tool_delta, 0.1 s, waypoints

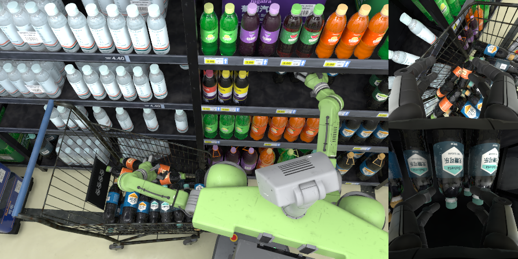R 431 1206 957, -22 12 97, -98 -1 -22, 65, tips 19 -41 146, 18 40 146, -18 37 147, -18 -37 146. L -250 1515 606, 38 73 57, 43 41 -80, 69, tips 19 44 147, 18 -41 146, -18 -41 147, -18 40 146. Base. Camera 2432, -5 88 47, 100 5 0

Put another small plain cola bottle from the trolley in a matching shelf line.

R509527408499500500494t500504501i500498500m500501499r500500499 L508515539487515551501t500499500i500498500m500497500r500502500 B500500500
